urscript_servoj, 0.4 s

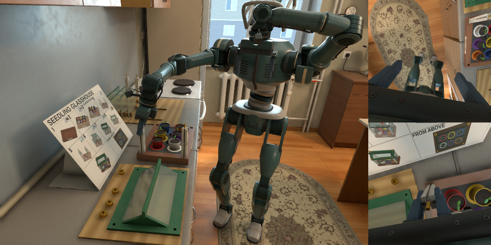R joints 86 22 -87 39 -108 87 86, 658 -309 138, 10 -24 -96, -93 -37 0, 21. L joints 126 21 -97 90 -57 97 -111, 413 53 378, 0 0 -100, 0 -100 0, 110. Torso joints 441. Base. Camera 1346 277 596, -79 -44 -42, -50 87 2
servoj([1.5097, 0.3830, -1.5264, 0.6762, -1.8879, 1.5176, 1.4960]) # right
rq_move(205) # right
servoj([2.1993, 0.3734, -1.6843, 1.5719, -0.9864, 1.6916, -1.9388]) # left
rq_move(0) # left
set_torso([0.441])
set_base([0.000, 0.000, 0.0000])

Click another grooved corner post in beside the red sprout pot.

servoj([1.5146, 0.3897, -1.5256, 0.6852, -1.8871, 1.5234, 1.4967]) # right
rq_move(152) # right
set_base([0.000, 0.000, -0.0001])
